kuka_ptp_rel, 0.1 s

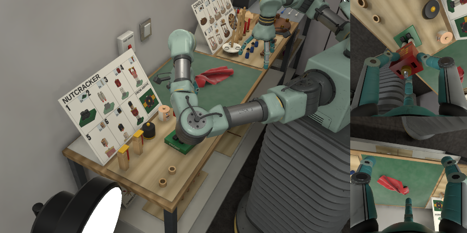R joints 102 12 -75 108 -119 129 143, 383 9 242, 0 0 -100, 0 100 0, 142, tips 0 -82 147, 71 41 147, -71 41 147. L joints 79 77 -52 113 -150 158 -18, 364 444 217, 0 0 -100, 97 23 0, 45, tips 0 28 145, 25 -15 146, -29 -16 147. Torso joints 356. Base. Camera -334 996 931, 60 -45 -66, -60 -80 -1

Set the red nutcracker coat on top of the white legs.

L: PTP_REL {A1 -0.78, A2 0.01, A3 0.28, A4 -0.42, A5 0.74, A6 -0.88, A7 -0.63}
L: GRIP(30.0)
